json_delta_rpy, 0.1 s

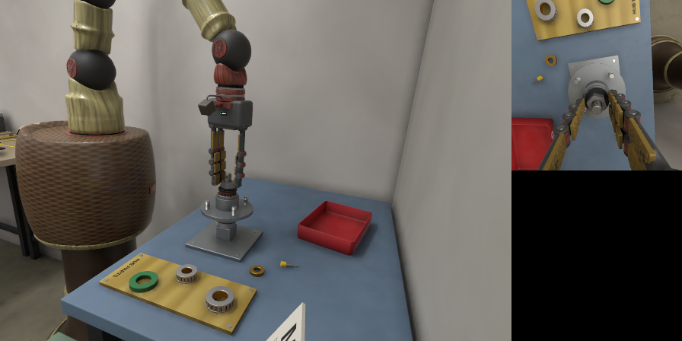R 479 -291 169, 0 0 -100, -87 49 0, 40. Base. Camera 522 -939 378, 3 96 -28, 100 -2 6

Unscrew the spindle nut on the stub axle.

{"arm": {"rotation": {"roll": -0.1, "pitch": 0.3, "yaw": -12.6}}}
